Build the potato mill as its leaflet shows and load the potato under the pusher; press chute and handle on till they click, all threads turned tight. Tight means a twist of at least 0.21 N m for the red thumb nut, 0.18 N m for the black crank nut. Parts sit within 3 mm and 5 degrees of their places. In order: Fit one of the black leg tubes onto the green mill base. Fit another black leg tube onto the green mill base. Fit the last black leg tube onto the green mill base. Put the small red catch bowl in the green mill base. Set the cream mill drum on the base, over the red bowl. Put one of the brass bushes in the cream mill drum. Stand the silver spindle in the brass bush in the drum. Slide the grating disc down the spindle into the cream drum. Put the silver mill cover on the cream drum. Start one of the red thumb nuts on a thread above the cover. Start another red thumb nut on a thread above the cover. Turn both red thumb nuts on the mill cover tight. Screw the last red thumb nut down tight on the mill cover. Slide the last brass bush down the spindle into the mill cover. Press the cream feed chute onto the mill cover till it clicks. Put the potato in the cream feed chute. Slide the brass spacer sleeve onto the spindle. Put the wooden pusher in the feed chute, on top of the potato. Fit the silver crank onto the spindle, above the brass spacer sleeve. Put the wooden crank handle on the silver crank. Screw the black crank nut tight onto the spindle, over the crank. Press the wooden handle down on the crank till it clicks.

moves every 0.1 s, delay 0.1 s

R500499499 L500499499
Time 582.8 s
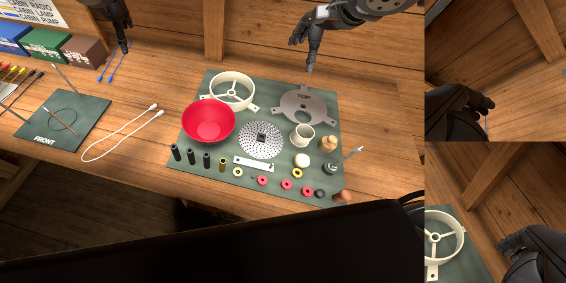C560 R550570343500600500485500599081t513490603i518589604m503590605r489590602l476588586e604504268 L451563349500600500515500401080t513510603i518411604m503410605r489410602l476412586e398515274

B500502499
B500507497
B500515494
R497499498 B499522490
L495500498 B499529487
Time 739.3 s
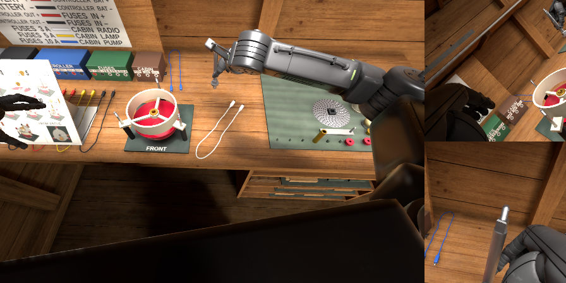C560 R499599361452587514527500596002t514528604i514548605m505537554r492535548l482535544e588569306 L396589307516591539467542416080t513510603i518411604m503410605r489410602l476412586e383589203

R433502478500487501500e452504518
R433504480500488500500
R433506481500489500500
R433510484501490501500
R435515486501492501500t499507498i501492498e444509505
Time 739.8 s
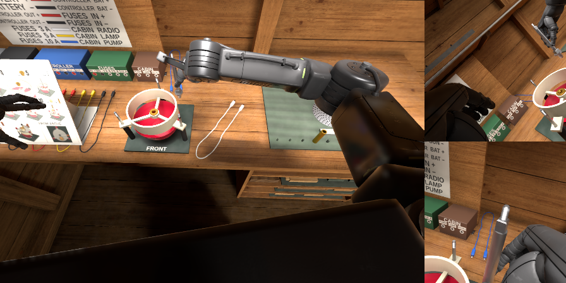C560 R468601352450587504509500600002t514528604i514548605m505537554r492535548l482535544e563571315 L396589307516591539467542416080t513510603i518411604m503410605r489410602l476412586e383589203

R442521490501494501500e448510501
R453525493e455511498
R469526496
R483523498
R494515499
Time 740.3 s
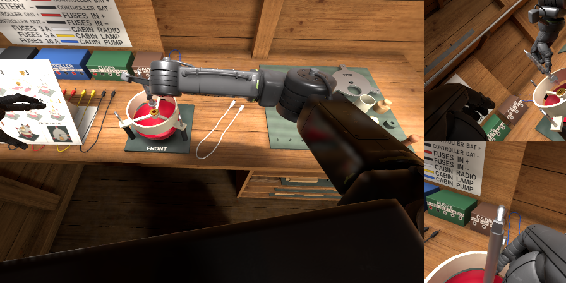C560 R449611350450586502503500600002t512528604i513548606m505537554r492535548l482535544e546576314 L396589307516591539467542416080t513510603i518411604m503410605r489410602l476412586e384589203

hold
hold
Rt502508498
hold
hold
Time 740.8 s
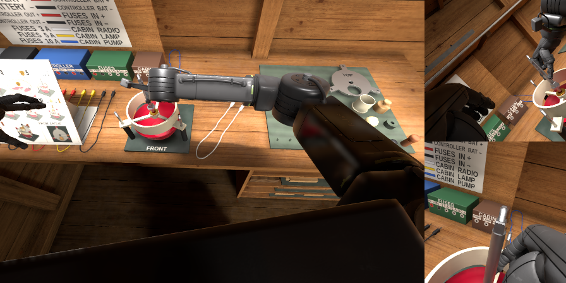C560 R448613350449586502503499600002t512528604i513548606m505537554r492535548l482535544e545577314 L396589307516591539467542416080t513510603i518411604m503410605r489410602l476412586e383589203

hold
hold
R503499499
hold
hold
hold
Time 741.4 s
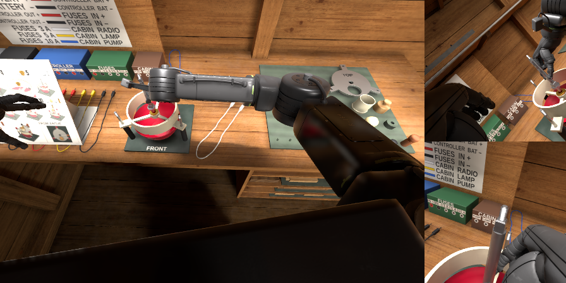C560 R449613350449586502503499600002t513528604i513548606m505537554r492535548l482535544e546577314 L396589307516591539467542416080t513510603i518411604m503410605r489410602l476412586e383589203

hold
R502499499501500500500
R502499499502500500500
R502500499503500501500
R502500499503500501500
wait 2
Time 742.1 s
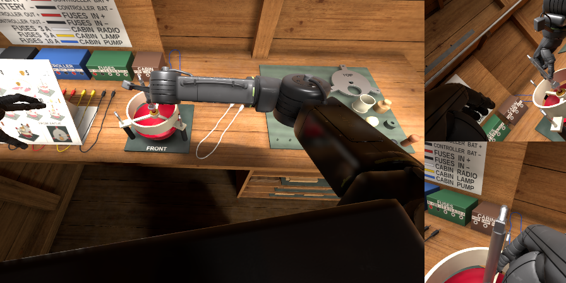C560 R449614350449586505503497600002t513528604i513548606m505537554r492535548l482535544e546578314 L396589307516591539467542416080t513510603i518411604m503410605r489410602l476412586e383589203

hold
R501500499501500500500
R501500500502500500500
hold
R501500499
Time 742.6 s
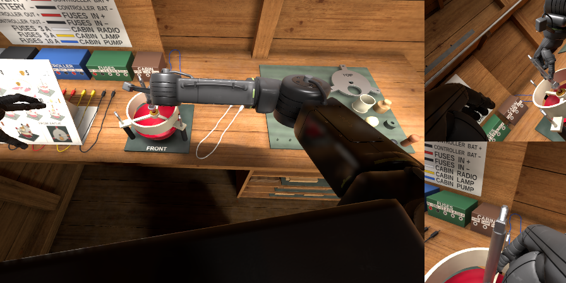C560 R449614350449586506503495600002t513528604i513548606m505537554r492535548l482535544e546578313 L396589307516591539467542416080t513510603i518411604m503410605r489410602l476412586e383589203

R501501499
R501503499
R502503499
R502503499
R502502499
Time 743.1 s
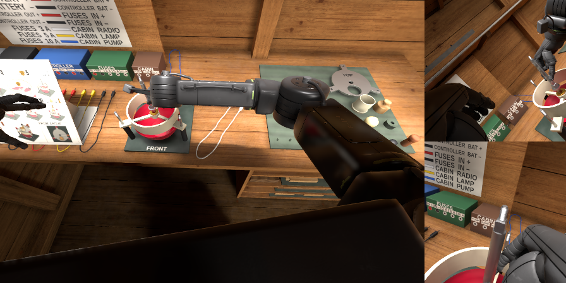C560 R449615350449586507503494600002t513528604i513548606m505537554r492535548l482535544e546579313 L396589307516591539467542416080t513510603i518411604m503410605r489410602l476412586e383589203

hold
hold
hold
R501502499
R501506499501500499500
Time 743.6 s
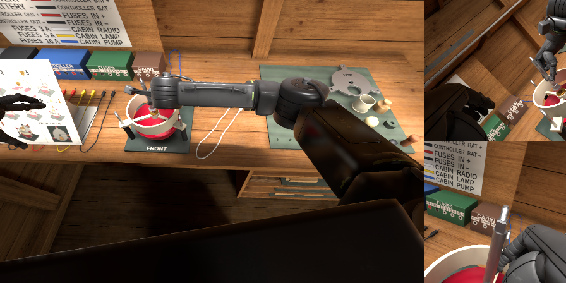C560 R449616350449586507503494600002t513528604i513548606m505537554r492535548l482535544e546579313 L396589307516591539467542416080t513510603i518411604m503410605r489410602l476412586e383589203

R501508499
R501508499
R501506499
hold
hold
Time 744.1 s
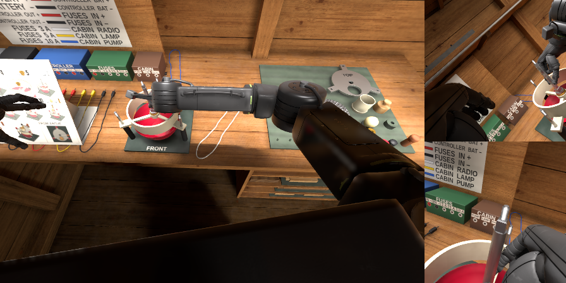C560 R449619350450586507503494600002t513528604i513548606m505537554r492535548l482535544e546581312 L396589307516591539467542416080t513510603i518411604m503410605r489410602l476412586e383589203

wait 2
Rt501505499i501494498
Rt500502499i500498499
Rt500499500i500501500
Rt500499500i500501500
Rt500498500i500502500
Rt500498500i500503500
Rt500494500i499507500m500500501r500500501l500500501
Rt500493500i499509499m500500502r500500503
Rt500496500i499506499m500500506l500499504
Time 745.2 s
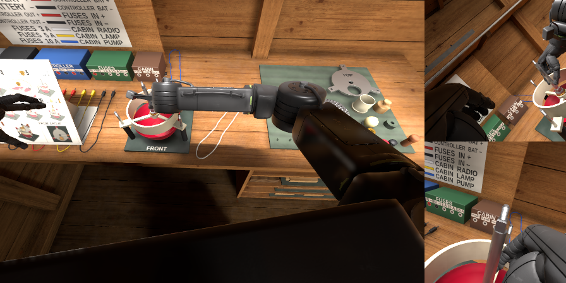C560 R449619350450586507503493600008t513524604i513553606m505537554r492535549l482535544e546581312 L396589307516591539467542416080t513510603i518411604m503410605r489410602l476412586e383589203

Ri500503500r500500503
R502498499r499500503
R504494498m500500502r499500502
R508489498m500500502r500500502l500500501e507493503
R511483498l500500501e510488505
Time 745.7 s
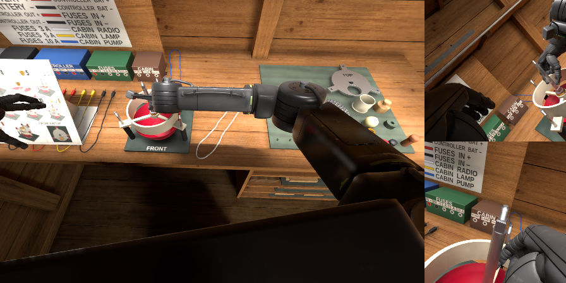C560 R449619350450586507503493600015t513520604i513559606m505537560r491535553l482534548e547580313 L396589307516591539467542416080t513510603i518411604m503410605r489410602l476412586e383589203

R513479498l500500501e512488505
R512480497m500500501r500499501
R510484498l501500501
R506490498
R504495499r500499501
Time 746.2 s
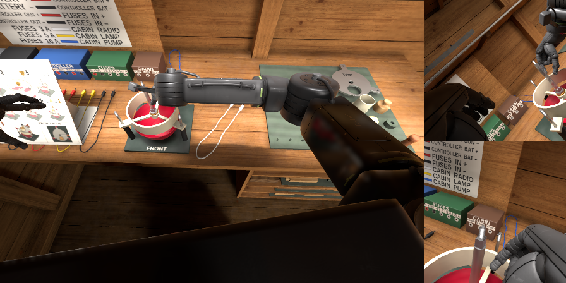C560 R453612350450586507503493600015t513520604i513559606m506536562r492534555l482533549e550577314 L396589307516591539467542416080t513510603i518411604m503410605r489410602l476412586e383589203

Rl500499501
hold
hold
R511499501t500494500i500505499
R523500503500501500500t500493500i500507499
R540502509500504500500i500506500
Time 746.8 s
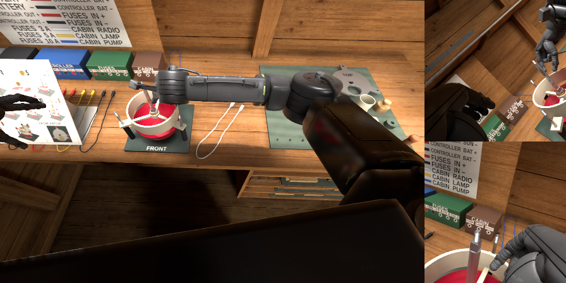C560 R456611350450586507503493600018t513518604i513561605m506537562r492534556l482532550e554576314 L396589307516591539467542416080t513510603i518411604m503410605r489410602l476412586e383589203

R553504514500507500500e542500495
R561506521500511501500e545498493
R564507525499513501500
R564509529499515500500
R563509531499517500500
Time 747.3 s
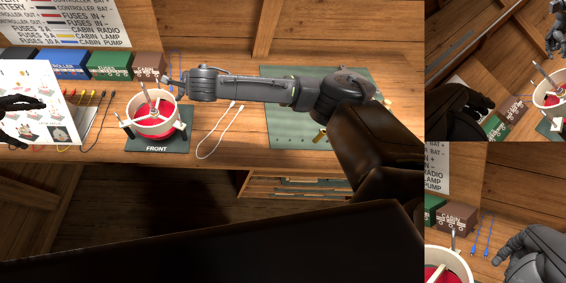C560 R475613356450586513514494599025t513514604i513566605m506537562r492533556l482532550e568577312 L396589307516591539467542416080t513510603i518411604m503410605r489410602l476412586e383589203

R562510533499518500500e530499490
R562509533500519500500e527498490
R562509532500520500500e523498491
R563510531500521500500e520499491
R564510529499522501500e518500491
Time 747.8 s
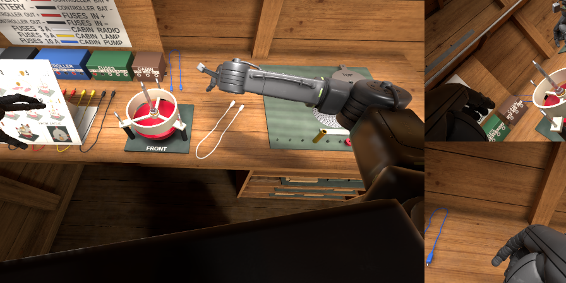C560 R503617372455586525542495591025t513513604i513566605m506537562r492533556l482532550e583576306 L396589307516591539467542416080t513510603i518411604m503410605r489410602l476412586e383589203

R565511526499523501500e517501490
R566511522499524501500e517500490
R567511518500524500500
R568511512500524500500
R569512507499524500500
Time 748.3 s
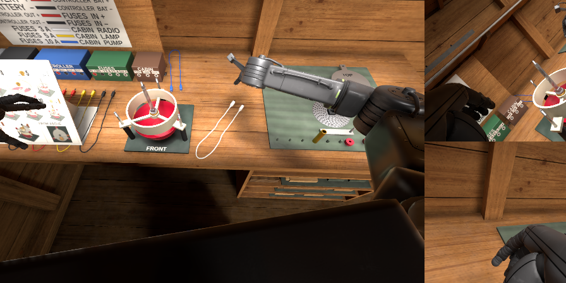C560 R528622382463586536567497575025t513513604i513566605m506537562r492533556l482532550e589576303 L396589307516591539467542416080t513510603i518411604m503410605r489410602l476412586e383589203

R570512501499524500500e519500486
R570513496499523500500e520498485
R569512491500523500500e521498484
R568513486499523500500e521498483
R567512483499522500500
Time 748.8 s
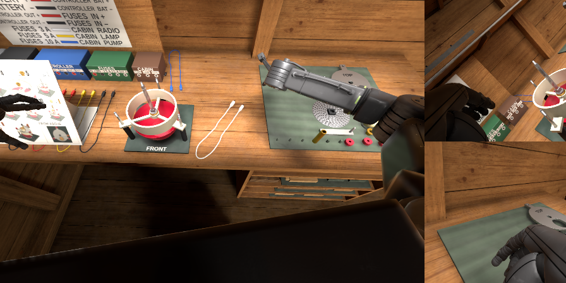C560 R557627383477586546588498548025t513513604i513566605m506537562r492533556l482532550e597577297 L396589307516591539467542416080t513510603i518411604m503410605r489410602l476412586e383589203

R566512481499521500500
R566513479499520500500
R566513479500519500500
R566514479500518500500
R566515480499517500500e516493482
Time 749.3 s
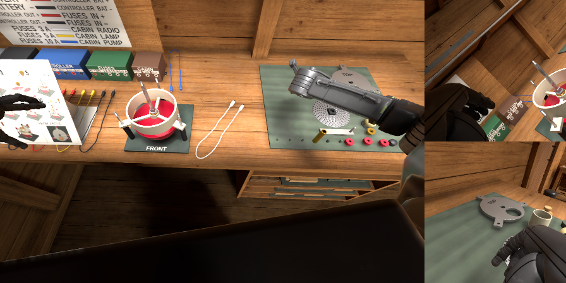C560 R588633375492586550598499517025t513513604i513566605m506537562r492533556l482532550e608575286 L396589307516591539467542416080t513510603i518411604m503410605r489410602l476412586e383589203

R567516482499515500500
R566517485499514500500
R561517490500510500500
R553518494500507500500
R541516497
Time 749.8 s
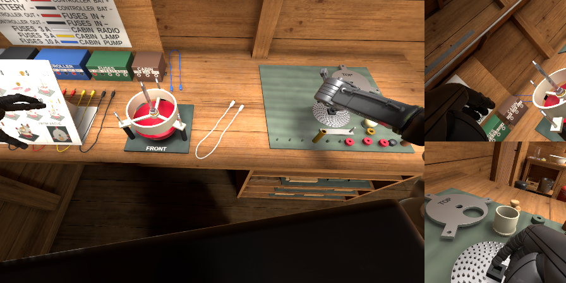C560 R615641369501587550600500498025t513513604i513566605m506537562r492533556l482532550e612574281 L396589307516591539467542416080t513510603i518411604m503410605r489410602l476412586e383589203

R527514498
R515509499
hold
hold
hold
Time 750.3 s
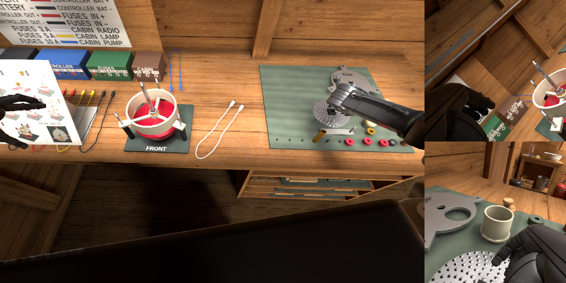C560 R625645369502587550600500496025t513513604i513566605m506537562r492533556l482532550e612575281 L396589307516591539467542416080t513510603i518411604m503410605r489410602l476412586e383589203

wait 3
R498500499
hold
hold
R499499500
hold
hold
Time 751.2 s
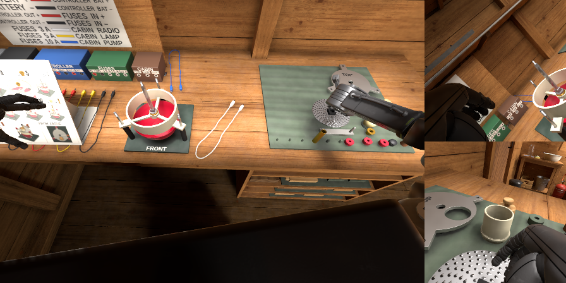C560 R624646369502587550600500496025t513513604i513566605m506537562r492533556l482532550e612576281 L396589307516591539467542416080t513510603i518411604m503410605r489410602l476412586e383589203

hold
R500505499
R500510499
R500516499500499500500
R500518500
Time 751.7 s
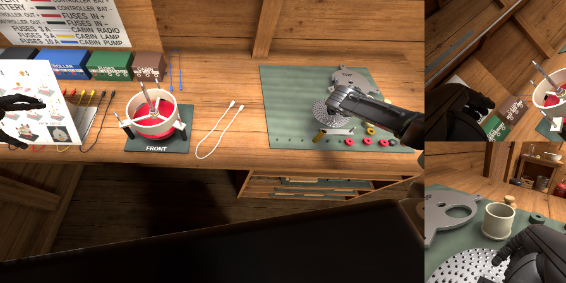C560 R624648369502587550600500496025t513513604i513566605m506537562r492533556l482532550e611576281 L396589307516591539467542416080t513510603i518411604m503410605r489410602l476412586e383589203

R500517499
R500514499
R500509499
R500504499
hold
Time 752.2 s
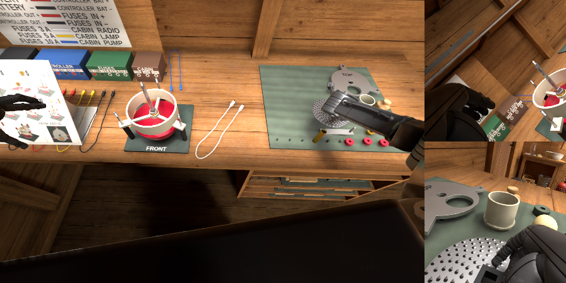C560 R624653369502587550600500497025t513513604i513566605m506537562r492533556l482532550e609580283 L396589307516591539467542416080t513510603i518411604m503410605r489410602l476412586e383589203

Rt499503500i499497500
Rt499505500i499495500
hold
Rt499505500i500494500
Rt499504500i500494499
Ri500494499
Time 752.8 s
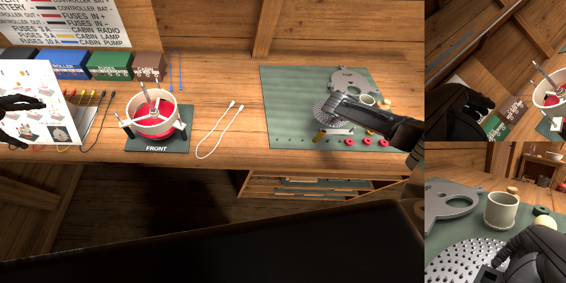C560 R624653369502587550600499496019t513518604i513563606m506537562r492533556l482532550e609580283 L396589307516591539467542416080t513510603i518411604m503410605r489410602l476412586e383589203

Rt499503500i500494500
Rt499503500i500498500
Rt499504500i500501500
Rt499500500i500498500
Rt500506499i501492499m500500499r500500499l500500499
Rt500512497i502485496m500500497r500500497l501500498
R500501500t500516496i502482495
R500496500i502484495m500500497l501500498
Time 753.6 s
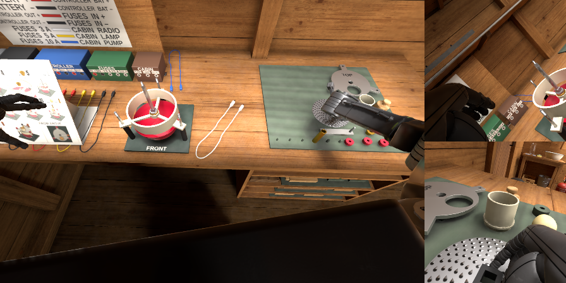C560 R624653369502587550600500496013t514521604i513557605m506537560r492533554l482533549e609580283 L396589307516591539467542416080t513510603i518411604m503410605r489410602l476412586e383589204

R500489499t500516495i502484495m500500497r500500498l501500498e504491500
R500480499t500514496i502486496r500500498
R500474499t501512497i501488497m500500497r500500498l500500498
R500476498t501510498i501489498r500500498l500500498
R500480498t502512497i502488497m500500497r500500498
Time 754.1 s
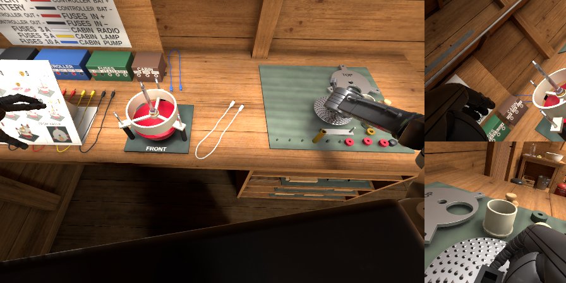C560 R624648369502587550600500496013t512522604i512557605m506537556r492533551l483533546e610577281 L396589307516591539467542416080t513510603i518411604m503410605r489410602l476412586e383589203

R500488499t502513497i502485496r500500498l500500498
Rt502515496i502484495r500501498l500501498
Rt502516496m500501499
Rt502516495i503484495m500501499
Rr499501499l500501499
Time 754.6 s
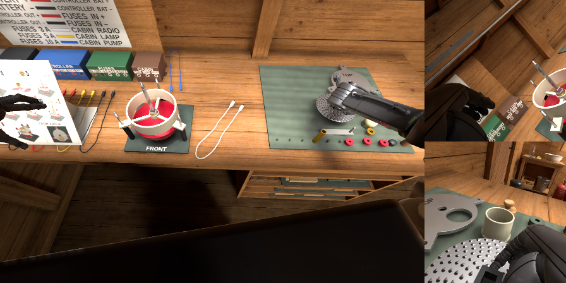C560 R624644369502587550600500496013t513521604i512557605m506537554r492534548l482533544e612575281 L396589307516591539467542416080t513510603i518411604m503410605r489410602l476412586e383589203

hold
R497494499
R492487500
R479480503501498500500r500501499l500501500
R463477508500495500500
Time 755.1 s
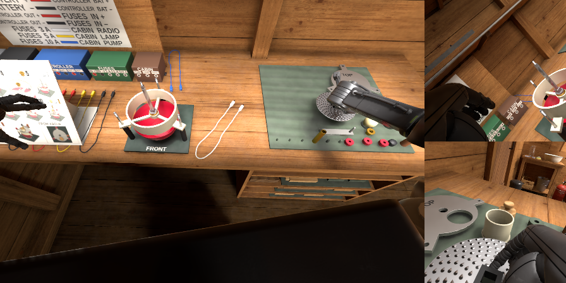C560 R622641369502587550600500497013t513522604i513557605m506538553r491535548l482535543e612574280 L396589307516591539467542416080t513510603i518411604m503410605r489410602l476412586e383589203

R449478513500491500500
R440479517500488500500
R438478518501485501500e490499515
R438475518501482501500
R442469515500479501500
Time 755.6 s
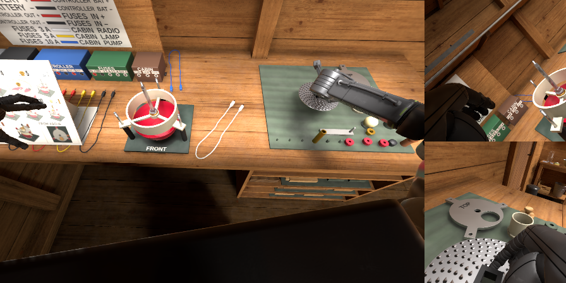C560 R601633375494587550599500512013t513522604i513557605m506538553r491536547l482535543e610574284 L396589307516591539467542416080t513510603i518411604m503410605r489410602l476412586e383589203

R445465512500477500500
R450461508500476500500
R453459504501476500500
R455458499501476501500
R456459495501476501500
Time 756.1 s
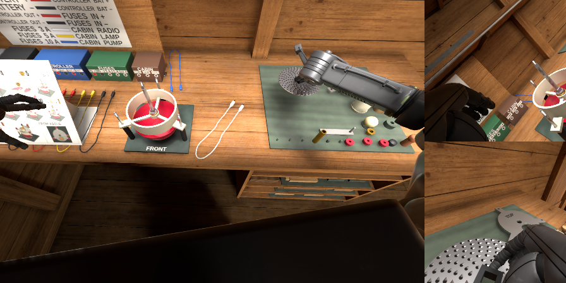C560 R578618380479587545590500543013t513522604i513557605m506538553r491536547l482535543e609571287 L396589307516591539467542416080t513510603i518411604m503410605r489410602l476412586e383589203

R455461492500475501500e504486500
R452463488500475500500e502486502
R448465485500475500500e500488504
R445468481500476500500e497492506
R442472478500477501500e495494508
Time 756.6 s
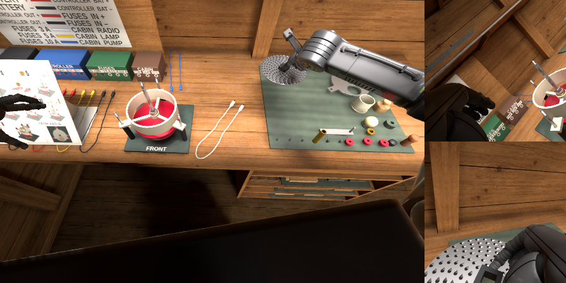C560 R555602375463586534567500574013t513522604i513557605m506538553r491536547l482535543e609565289 L396589307516591539467542416080t513510603i518411604m503410605r489410602l476412586e383589203

R441475476500478501500
R439479474500479501500t503516496r500501500
R439481474500480501500
R438484473500481501500
R437486473500482501500e477501522
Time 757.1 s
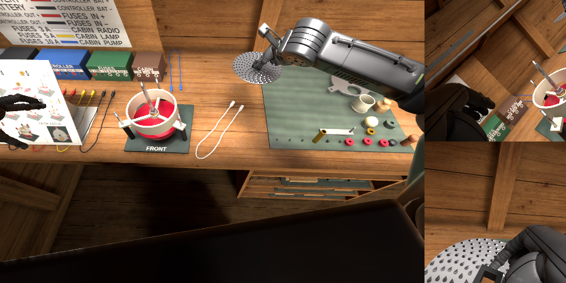C560 R532594366455586523545500589013t514521604i513557605m506538553r491536547l482535543e606564293 L396589307516591539467542416080t513510603i518411604m503410605r489410602l476412586e383589203

R437488474500483500500e474500524
R436489475500484500500e471495526
R435490476500486501500e467484528
R435490478500487501500e461479529
R434491481500489501500e456474529
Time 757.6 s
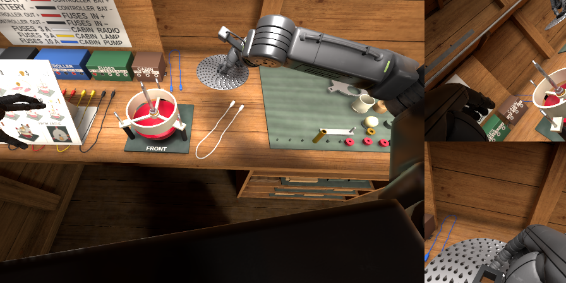C560 R505589355450586512523500597013t514522604i513557605m506538553r491536547l482535543e595563303 L396589307516591539467542416080t513510603i518411604m503410605r489410602l476412586e383589203

R434492484500490500500e450472528
R433493488500491500500e446474525
R433493491500492500500e443481522
R432494494500493500500e440490518
R432497496501494501500e437497514
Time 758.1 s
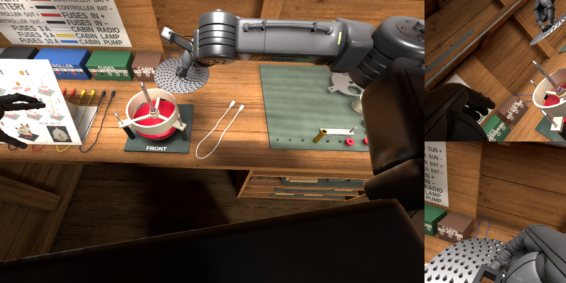C560 R476587350450586505510500600013t514522604i513557605m506538553r491536547l482535543e574552314 L396589307516591539467542416080t513510603i518411604m503410605r489410602l476412586e383589203

R435501498501496501500e439501509
R442505499
R455509500
R470512500
R483511500
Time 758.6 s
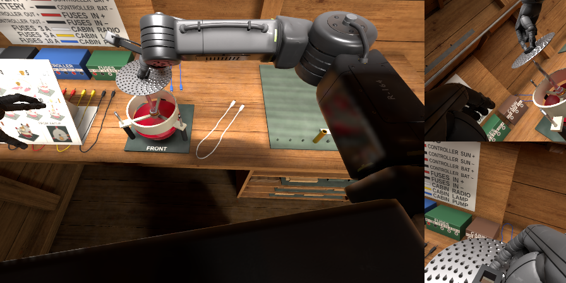C560 R451589350450586503505500600013t515522604i513557605m506538553r491536547l482535543e548553318 L396589307516591539467542416080t513510603i518411604m503410605r489410602l476412586e384589203

hold
hold
hold
hold
Rt500516496
hold
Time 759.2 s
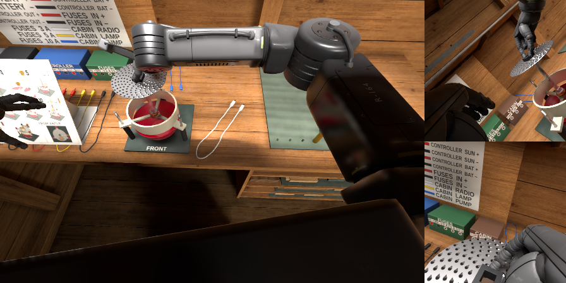C560 R448591350449586503505499600013t515522604i513557605m506538553r491536547l482535543e546554318 L396589307516591539467542416080t513510603i518411604m503410605r489410602l476412586e383589203

R503499499
hold
R503499499
hold
hold
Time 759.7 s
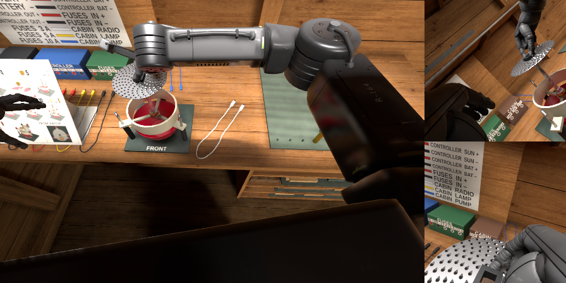C560 R449591350449586503505499600013t513521605i513557605m506538553r491536547l482535543e546554318 L396589307516591539467542416080t513510603i518411604m503410605r489410602l476412586e383589203

hold
R502502499499500499500
R502507499
R502513499
R502516499
R502518499e499509499
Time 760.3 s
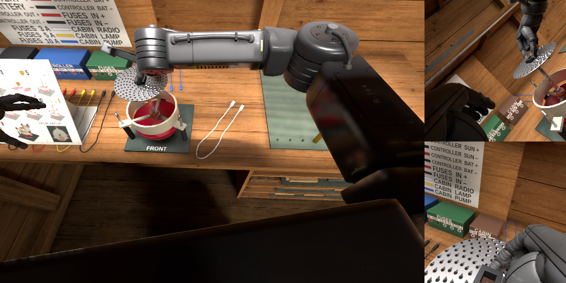C560 R449594350450586502505500600013t513521605i513557605m506538553r491536547l482535543e546556318 L396589307516591539467542416080t513510603i518411604m503410605r489410602l476412586e383589203

R501520499e499509499
R501523499e498509499
R501527499
R502532499
R502536499
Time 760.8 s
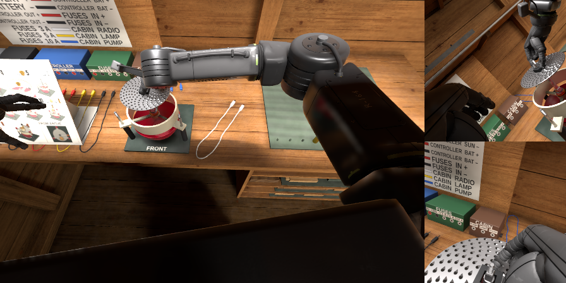C560 R449605350450586502505500600013t513521605i513557605m506538553r491536547l482535543e545561317 L396589307516591539467542416080t513510603i518411604m503410605r489410602l476412586e383589203

R502537499
R502534499
R501528498
R501521498t502516495e497511497
R501512498e497503499
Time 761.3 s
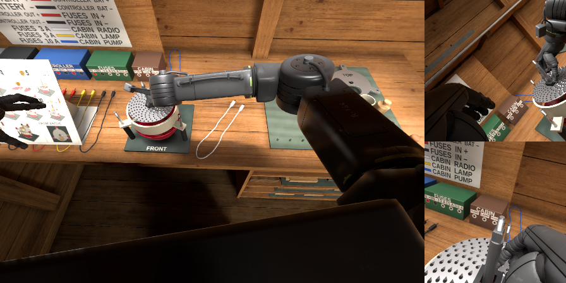C560 R449619350450586502505500600013t513521605i513557605m506538553r491536547l482535543e544570316 L396589307516591539467542416080t513510603i518411604m503410605r489410602l476412586e383589203

Re498500500
hold
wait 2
R502499499
R502500499501499499500
R501501499
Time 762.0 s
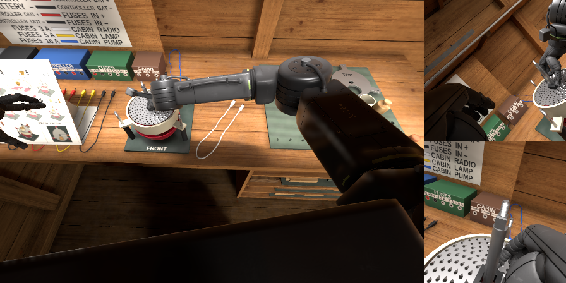C560 R449621350450587503505500600013t514522604i513557605m506538553r491536547l482535543e544570316 L396589307516591539467542416080t513510603i518411604m503410605r489410602l476412586e383589203

R501501500
R501502500
R501503499
R501504499
R501503499
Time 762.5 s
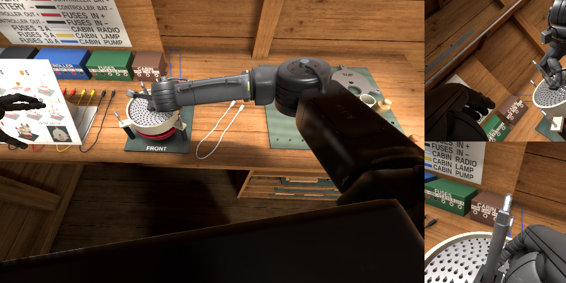C560 R449623350451587503505500600013t514522604i513557605m506538553r491536547l482535543e544570316 L396589307516591539467542416080t513510603i518411604m503410605r489410602l476412586e383589203

R502502499
hold
hold
hold
R501502499500501500500
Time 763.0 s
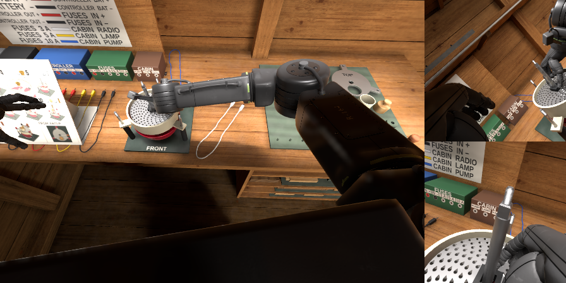C560 R449623350451587503505499600013t514522604i513557605m506538553r491536547l482535543e544571315 L396589307516591539467542416080t513510603i518411604m503410605r489410602l476412586e383589203

R501505499501502500500
R501505499
hold
hold
hold
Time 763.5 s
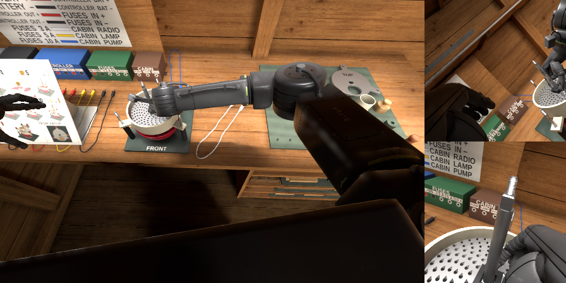C560 R449625350451587504506499600013t514522604i513557605m506538553r491536547l482535543e543572315 L396589307516591539467542416080t513510603i518411604m503410605r489410602l476412586e383589203

R501499499t501512497i501488497
Rt500504499i500496499
Rt500499500i500501500
Rt500499500i501501500
Rt500498500i501502500
Rt500498500i500502500
Rt500494500i500505500m500500501r500499501l500499501
Rt500493500i500506500m500499505r500500503l500500502
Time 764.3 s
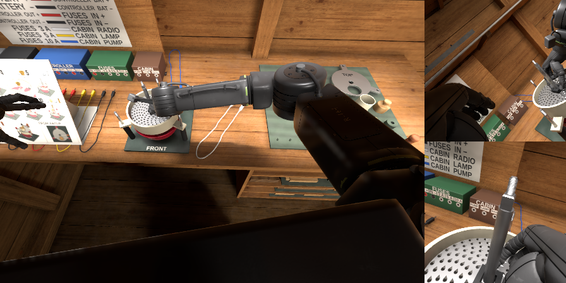C560 R449625350451587504506499600018t514519604i513560606m506538553r491536547l482535543e543572315 L396589307516591539467542416080t513510603i518411604m503410605r489410602l476412586e383589203

Rt499495500i500505500m500500505r500499504l500499503
Rm500500505l501498504
Rm500500505r500498504l501498504
Rr500499504l500500502
R502499499r500499503l500500501
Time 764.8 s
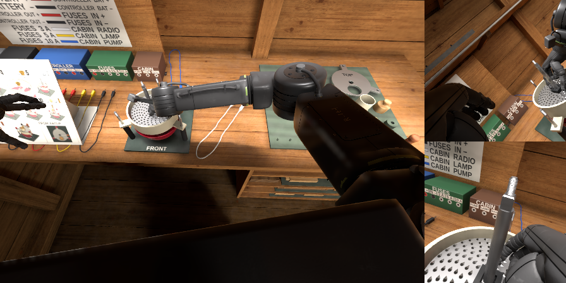C560 R449625350451587504506499600026t513513604i513566606m506537560r492534553l482533548e543572315 L396589307516591539467542416080t513510603i518411604m503410605r489410602l476412586e383589203

R504495499t499500500l500500501
R507489498r500500501
R511482498l500500501
R513479498l500500501
R512480498
